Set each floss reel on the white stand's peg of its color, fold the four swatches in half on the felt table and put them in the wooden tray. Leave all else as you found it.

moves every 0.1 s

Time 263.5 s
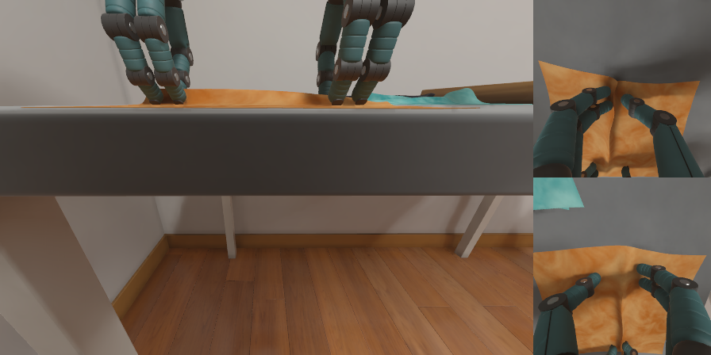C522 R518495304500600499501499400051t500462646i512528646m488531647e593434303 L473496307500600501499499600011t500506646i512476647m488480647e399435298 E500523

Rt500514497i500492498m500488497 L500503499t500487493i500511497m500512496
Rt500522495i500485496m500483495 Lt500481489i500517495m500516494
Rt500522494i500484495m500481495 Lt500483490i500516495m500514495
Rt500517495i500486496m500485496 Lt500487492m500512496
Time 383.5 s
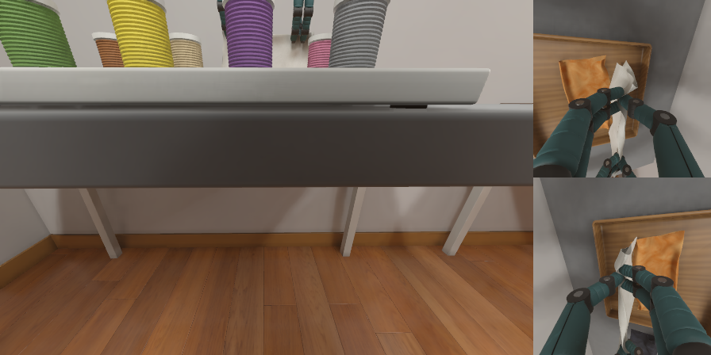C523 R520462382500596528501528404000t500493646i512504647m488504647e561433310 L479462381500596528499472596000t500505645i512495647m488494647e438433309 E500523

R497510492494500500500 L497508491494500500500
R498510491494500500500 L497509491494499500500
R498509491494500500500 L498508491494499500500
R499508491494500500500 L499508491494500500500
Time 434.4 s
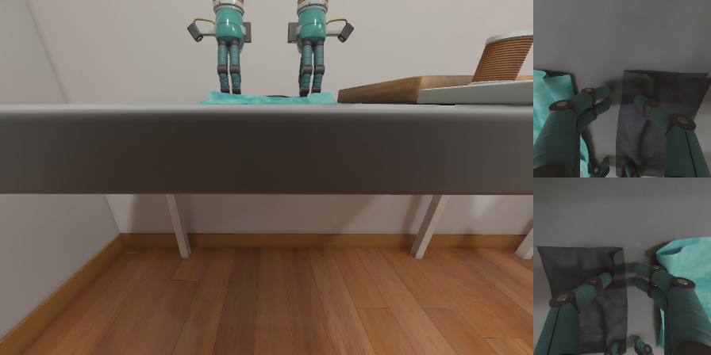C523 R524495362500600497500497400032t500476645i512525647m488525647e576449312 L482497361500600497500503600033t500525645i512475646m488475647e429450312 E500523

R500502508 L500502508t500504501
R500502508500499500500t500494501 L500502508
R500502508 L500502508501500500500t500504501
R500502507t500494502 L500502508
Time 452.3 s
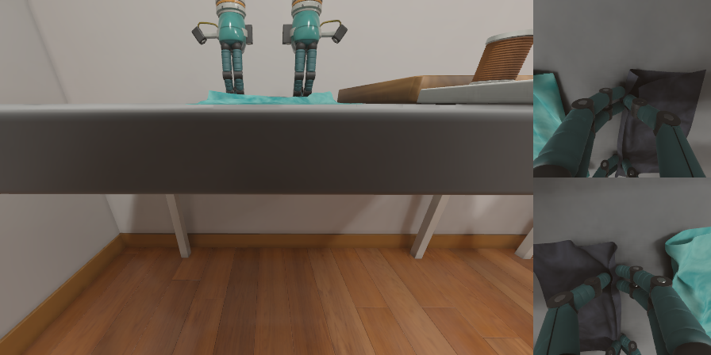C523 R521496364500600499498499400002t500478643i512497643m488497644e574450313 L482497366501600499501501600000t500510646i512496648m488497646e432450313 E500523

Ri500490495m500488494
Rt500513495i500490495
Rt500514495m500488494
Ri500490495
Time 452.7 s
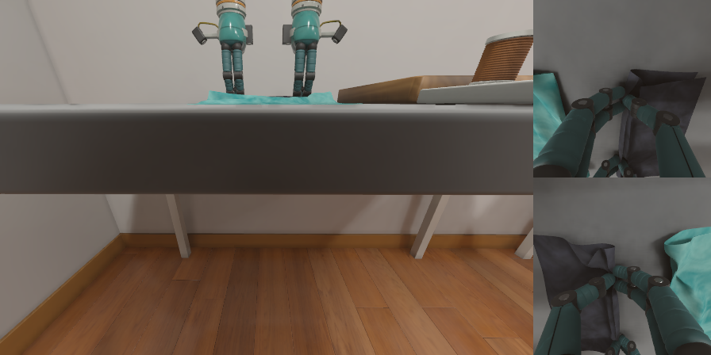C523 R521496363500600499498499400000t500483642i512496643m488495643e574450313 L483497366500600499501501600000t500509646i512496648m488498646e432450313 E500523

R501500501i500489495 L500501500
R501498502t500513495 L500499501
R500495503501500500500 L500495502501500500500
R500492503502500500500t500514495 L499492502502500500500
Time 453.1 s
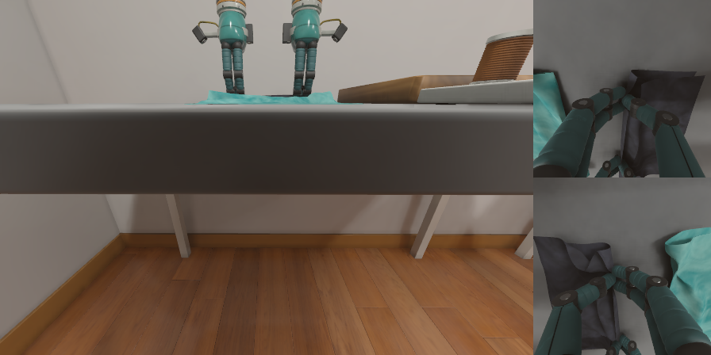C523 R521495364500600499498499400000t500483643i512494644m488495643e573449313 L483496366500600499501501600000t500508646i512497647m488497646e432450313 E500523

R501488503502500500500 L499488503502500500500
R501486505503500500500 L499486504503500500500
R501485506504499500500t500514494 L499484505504500500500
R500482507504499500500 L499481506504500500500
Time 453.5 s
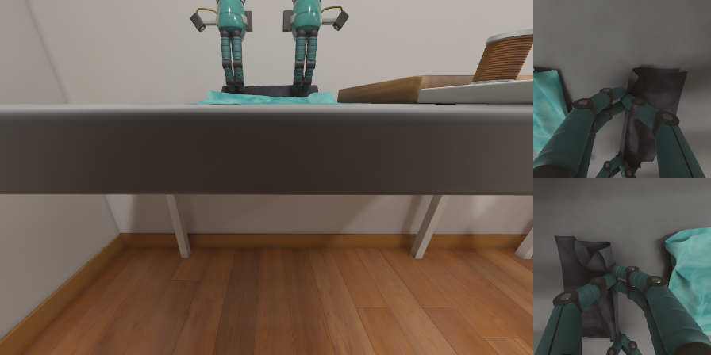C523 R521489366500600504499504400000t500483643i512495644m488495644e573446312 L482490368501600504502496600000t500508646i512497647m488497646e432447312 E500523

R501481508504500499500 L499480507504499500500
R501481509504500499500 L499481507504499501500
R501481510504500500500 L499480508504500501500
R501481510505500500500 L500481509504500500500
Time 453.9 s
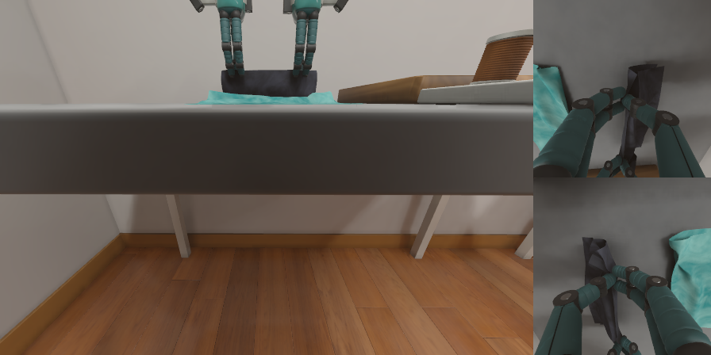C523 R521480370500600509499509400000t500483643i512495644m488495644e570442311 L482481371500600510501490600000t500508646i512497647m488497646e435442311 E500523

R500482511505500500500 L499481510505500500500
R500483512505500500500 L499482511505500500500
R500482512504500500500 L499482512504499500500
R501482511504500500500 L500482511504499500500
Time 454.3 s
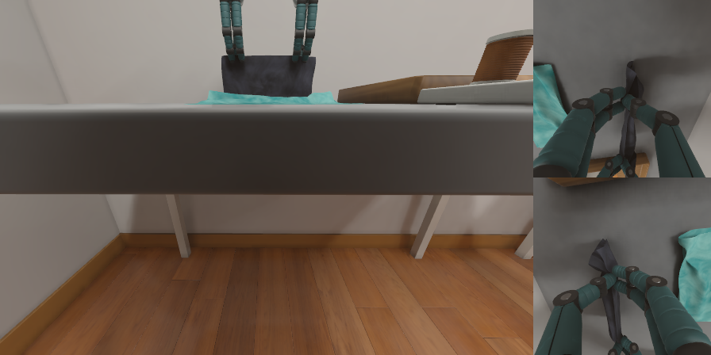C523 R521472375500599516499516401000t500483643i512495644m488495644e566438311 L482473376500599516501484599000t500508646i512497647m488497646e439438310 E500523

R501481509505500499500 L500481509505500500500
R501480508505500499500 L500480508505500500500
R500480508505500500500 L500480507504500500500
R500481507505499500500 L500481506504500500500
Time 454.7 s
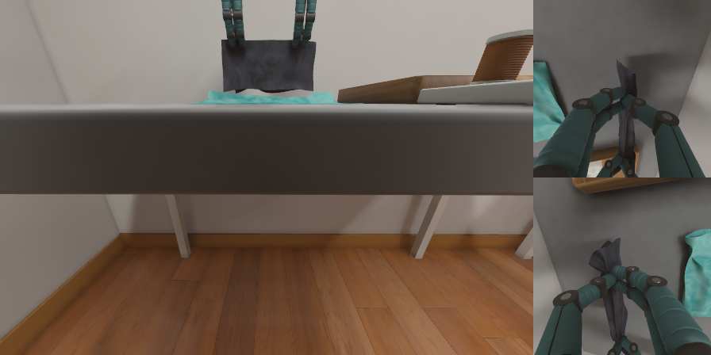C523 R521464379500597523500523403000t500483643i512495644m488495644e563434309 L482464380500597523501477597000t500508646i512497647m488497646e443434309 E500523

R500482505504499500500 L500482505504500501500
R500484503503500500500 L500483504504499501500
R500486503503500500500 L500486502504499500500
R500488502503500500500 L499489502
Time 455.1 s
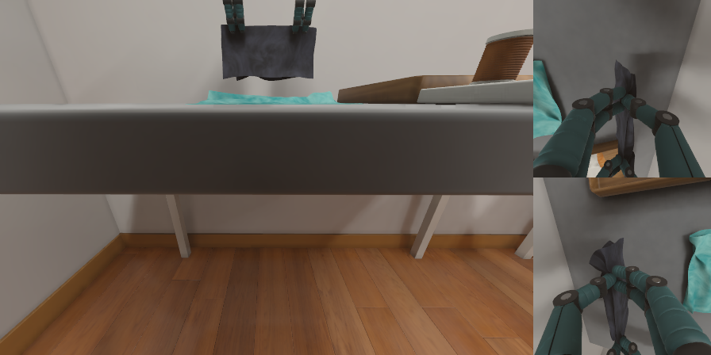C523 R521457380500596527501527404000t500483643i512495644m488495644e561430308 L482458382499596528500472596000t500508646i512497647m488497646e445430308 E500523

R500492502502500500500 L499491502502500500500
R501494501 L500493501
R501496501501500500500 L500496500501500500500
hold
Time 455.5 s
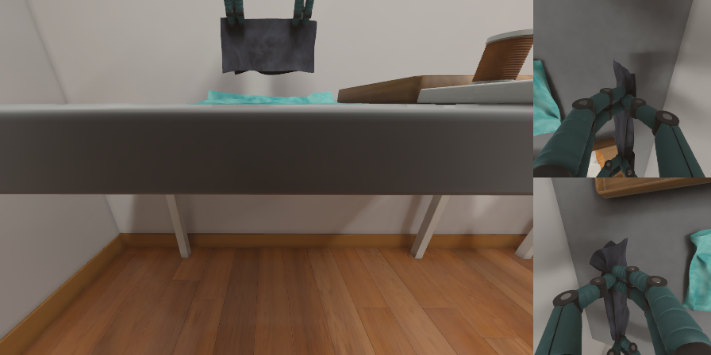C523 R521454381500596530501530404000t500483643i512495644m488495644e560429308 L482454382499595530500470595000t500508646i512497647m488497646e446429307 E500523

R500500500
hold
hold
hold
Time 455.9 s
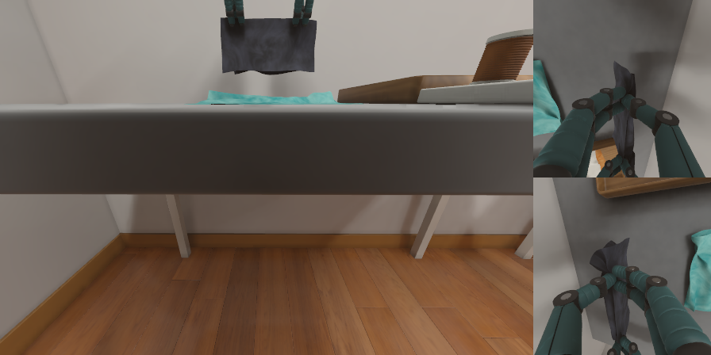C523 R521454381500595530501530405000t500483643i512495644m488495644e560429308 L482454382500595530500470595000t500508646i512497647m488497646e446429307 E500523

hold
hold
hold
hold
hold
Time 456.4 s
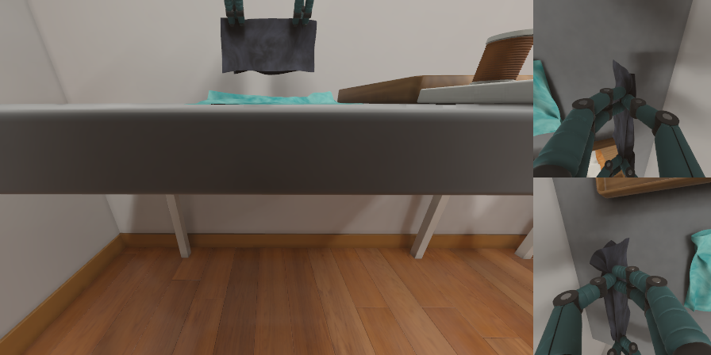C523 R521454381500595530501530405000t500483643i512495644m488495644e560429308 L482454382500595530500470595000t500508646i512497647m488497646e446429307 E500523

hold
hold
hold
hold
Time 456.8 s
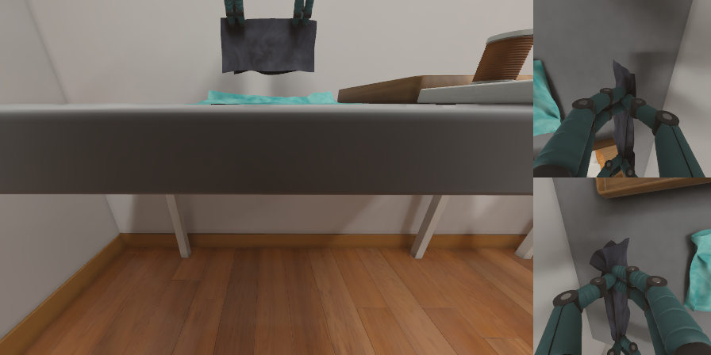C523 R521454381500595530501530405000t500483643i512495644m488495644e560429308 L482454382500595530500470595000t500508646i512497647m488497646e446429307 E500523

hold
hold
hold
hold
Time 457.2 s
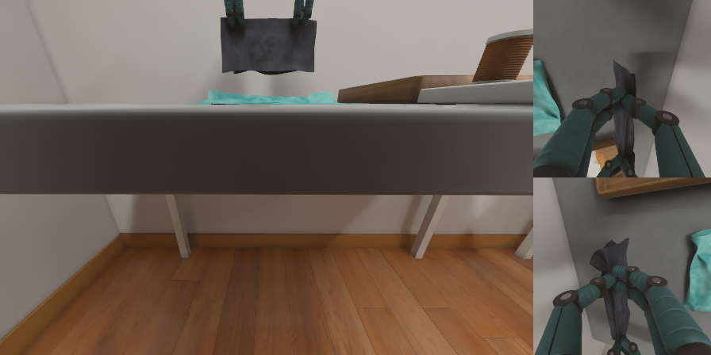C523 R521454381500595530501530405000t500483643i512495644m488495644e560429308 L482454382500595530500470595000t500508646i512497647m488497646e446429307 E500523

hold
hold
hold
hold
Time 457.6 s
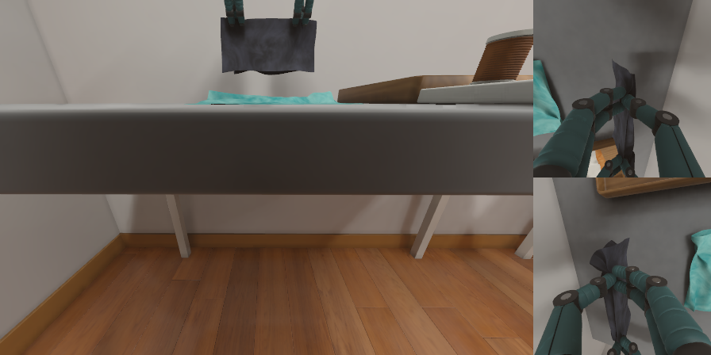C523 R521454381500595530501530405000t500483643i512495644m488495644e560429308 L482454382500595530500470595000t500508646i512497647m488497646e446429307 E500523

hold
hold
hold
hold
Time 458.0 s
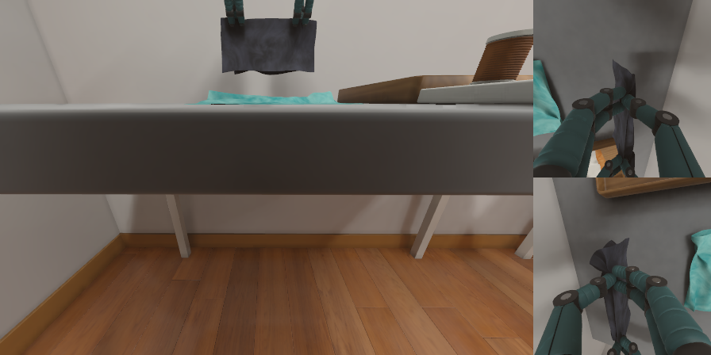C523 R521454381500595530501530405000t500483643i512495644m488495644e560429308 L482454382500595530500470595000t500508646i512497647m488497646e446429307 E500523

hold
hold
hold
hold
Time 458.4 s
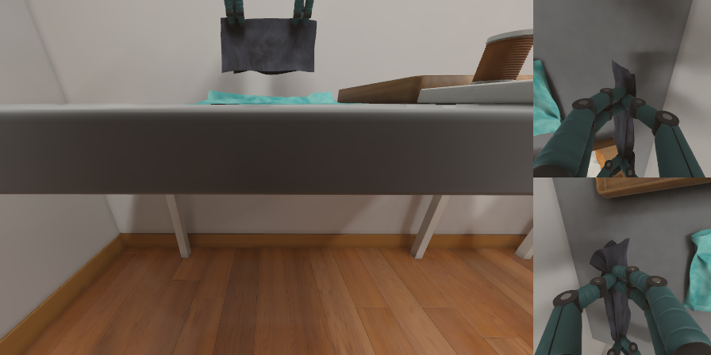C523 R521454381500595530501530405000t500483643i512495644m488495644e560429308 L482454382500595530500470595000t500508646i512497647m488497646e446429307 E500523

hold
hold
hold
hold
hold
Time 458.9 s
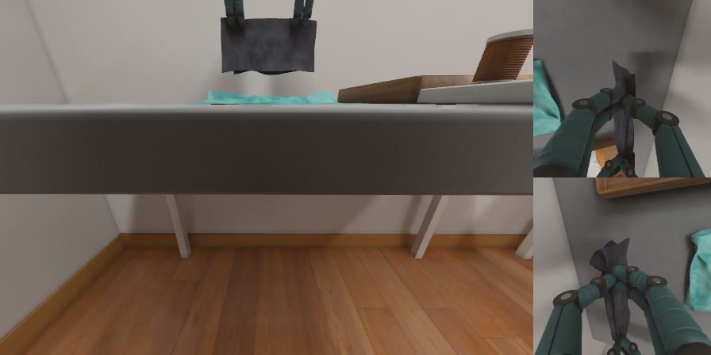C523 R521454381500595530501530405000t500483643i512495644m488495644e560429308 L482454382500595530500470595000t500508646i512497647m488497646e446429307 E500523

hold
hold
hold
hold
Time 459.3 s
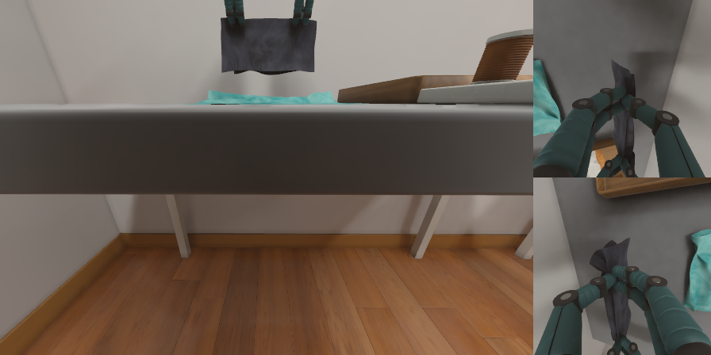C523 R521454381500595530501530405000t500483643i512495644m488495644e560429308 L482454382500595530500470595000t500508646i512497647m488497646e446429307 E500523

hold
hold
hold
hold
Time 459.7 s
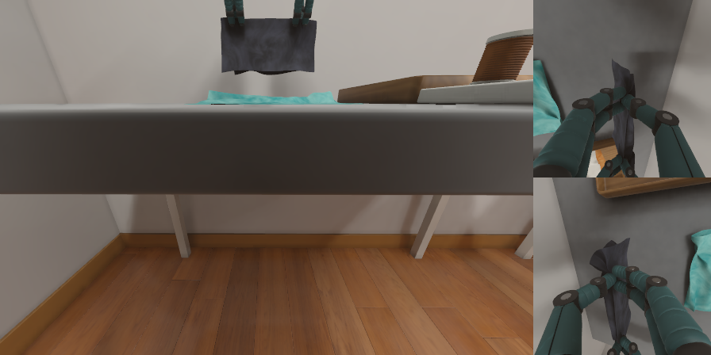C523 R521454381500595530501530405000t500483643i512495644m488495644e560429308 L482454382500595530500470595000t500508646i512497647m488497646e446429307 E500523

hold
hold
hold
hold
hold
